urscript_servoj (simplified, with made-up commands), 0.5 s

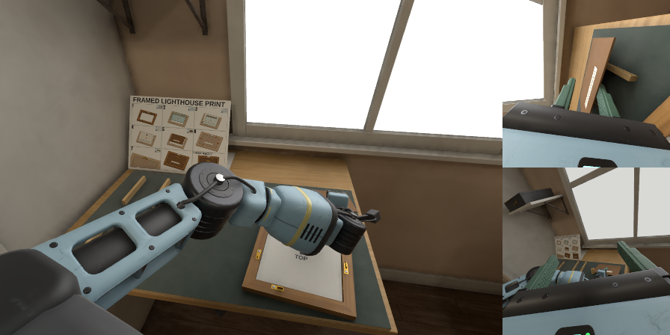R joints 75 41 -20 133 -116 69 33, 437 -133 519, 71 69 -11, 69 -72 -7, 110. L joints 93 1 -117 59 22 -65 -159, 697 63 93, 87 24 -42, -41 -11 -91, 40. Torso joints 497. Base. Head 26 35. Camera 120 39 589, 74 36 -57, 44 -90 0
right: servoj([1.3114, 0.7234, -0.3422, 2.3296, -2.0269, 1.2025, 0.5842])
right: rq_move(0)
left: servoj([1.6243, 0.0178, -2.0398, 1.0296, 0.3896, -1.1395, -2.7805])
left: rq_move(162)
set_torso([0.497])
set_base([0.000, 0.000, 0.0000])
set_head([0.4548, 0.6096])

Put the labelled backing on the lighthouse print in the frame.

left: rq_move(255)
